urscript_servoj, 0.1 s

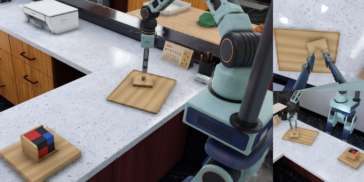R joints 36 58 20 81 -24 45 -45, 565 -228 96, 0 0 -100, 61 -79 0, 34. Torso joints 411. Base. Camera -278 881 793, 53 -67 -52, -75 -65 7
servoj([0.6227, 1.0078, 0.3443, 1.4197, -0.4165, 0.7824, -0.7930])
rq_move(192)
set_torso([0.411])
set_base([0.000, 0.000, 0.0000])

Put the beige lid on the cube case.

servoj([0.6181, 1.0155, 0.3401, 1.4186, -0.4191, 0.7743, -0.7885])
